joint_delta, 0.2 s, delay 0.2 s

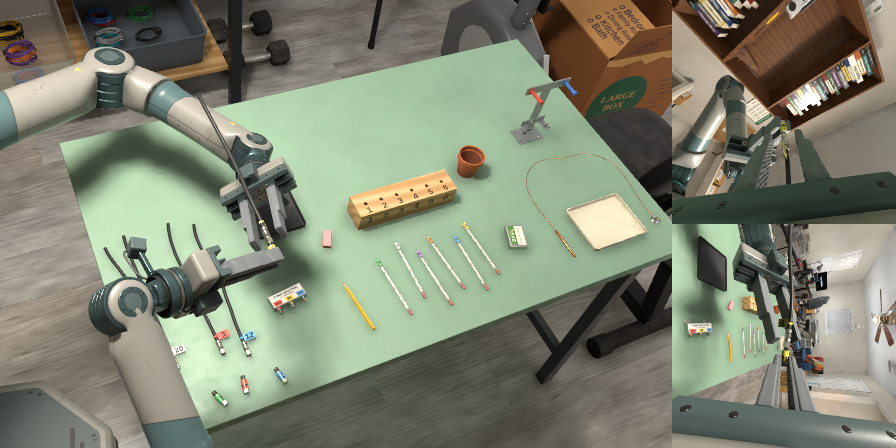R joints 71 24 -56 136 -155 95 -16, 622 -3 1109, 86 39 -32, 38 -10 92, 11. L joints 71 45 -77 94 12 48 42, 624 46 1106, -5 -95 32, 87 11 47, 37. Torso joints 617. Camera 473 -627 2071, 22 56 -80, 97 -22 11

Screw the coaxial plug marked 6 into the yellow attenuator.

R501500501500501500500489 L544462484409429620449467 T499
